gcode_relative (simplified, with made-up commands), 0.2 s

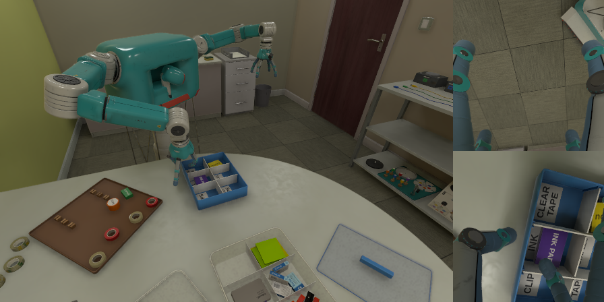R 414 -262 117, -22 21 -95, 89 44 -11, 37, tips 0 -25 123, 93 0 111, 0 25 123, -96 0 109. L 364 455 276, 0 0 -100, 0 -100 0, 126, tips 0 73 123, 73 0 123, 0 -73 123, -73 0 123. Base. Camera 937 -741 645, -47 68 -56, 82 57 0

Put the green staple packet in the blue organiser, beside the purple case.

T1 G91 G1 X-10.3 Y-24.5 Z0.6 A-4.4 B0.5 C-14.1 S36.8
T1 M100 (thumb) 0.0 -0.4 1.0
T1 M100 (middle) 0.0 3.6 1.0
